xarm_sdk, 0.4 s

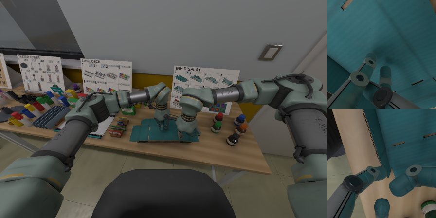R 413 -100 934, 4 0 -100, 70 -72 2, 10, tips 0 0 147, 17 10 109, -16 10 109. L 508 4 879, -9 -3 -100, 99 -15 -8, 29, tips 0 -34 130, 10 -11 155, -19 -3 156. Base. Head 0 44. Camera 111 -2 1413, 72 0 -70, 0 -100 0
right.set_servo_cartesian([412.5, -99.9, 934.4, 178.7, -1.7, 44.3])
right.set_gripper_position(58)
right.move_thumb(0.0, 0.0, 146.7)
right.move_index(16.6, 9.8, 108.7)
right.move_middle(-16.4, 10.2, 108.6)
left.set_servo_cartesian([508.0, 3.8, 879.2, -175.3, 2.3, 81.5])
left.set_gripper_position(174)
left.move_thumb(0.0, -33.8, 129.9)
left.move_index(10.2, -10.8, 155.1)
left.move_middle(-18.8, -3.4, 155.9)
base.move(0.0, 0.0, 0.0)
head.move(0.1, 43.8)

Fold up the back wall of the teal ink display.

right.set_servo_cartesian([470.7, -126.4, 937.9, 180.1, -0.1, -0.3])
right.set_gripper_position(61)
right.move_thumb(0.0, 0.4, 146.2)
right.move_index(16.5, 9.7, 108.5)
right.move_middle(-16.3, 10.5, 109.2)
left.set_servo_cartesian([477.4, 17.9, 882.3, -189.0, 1.5, 50.1])
left.set_gripper_position(169)
left.move_thumb(0.0, -33.8, 130.0)
left.move_index(15.7, -14.2, 155.9)
left.move_middle(-14.9, -8.0, 155.8)
base.move(-0.1, 0.0, 0.0)
